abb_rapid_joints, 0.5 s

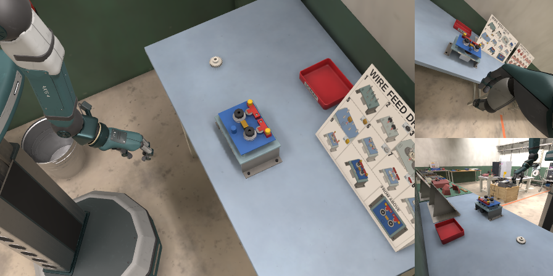R joints -6 49 142 -48 0, 420 53 1055, 1 0 -100, 99 10 1, 27, tips 15 26 124, 24 68 125, 6 68 125. Torso joints 937. Base. Camera 829 -480 2138, -18 48 -86, 98 14 -12
MoveAbsJ [-5.9,48.6,141.8,-47.7,0.1], vmax, fine, tool0;
g_MoveTo 26.8;
Set_thumb [15.0,26.1,124.4];
Set_index [23.6,67.7,125.1];
Set_middle [6.1,68.1,125.0];
Set_torso [937.1];
Set_base [0.0,0.0,0.0];

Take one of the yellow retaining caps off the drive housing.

MoveAbsJ [-5.9,48.6,141.6,-47.4,0.1], vmax, fine, tool0;
g_MoveTo 27.0;
Set_thumb [14.8,25.3,123.8];
Set_index [24.2,68.2,125.1];
Set_middle [6.0,68.3,125.1];
Set_base [99.1,0.2,0.2];
